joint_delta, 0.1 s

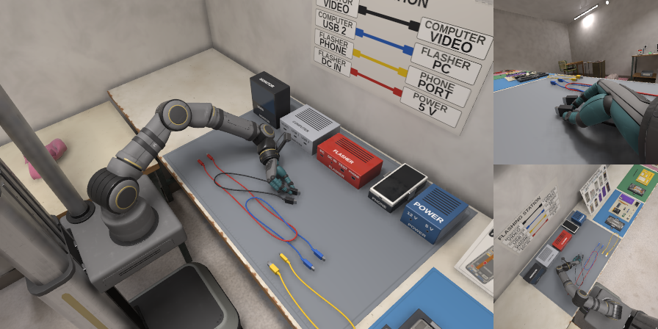R joints -21 65 -33 75 144 -81 6, 497 -204 10, 21 -82 -53, -90 -37 22, 1, tips 16 28 105, 14 47 106, 6 37 56. Torso joints 492. Base. Camera 73 -718 796, 35 62 -70, 81 -57 -11

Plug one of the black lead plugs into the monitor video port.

R467424493566487527505499t499520492i503481491m500500498 B500500500
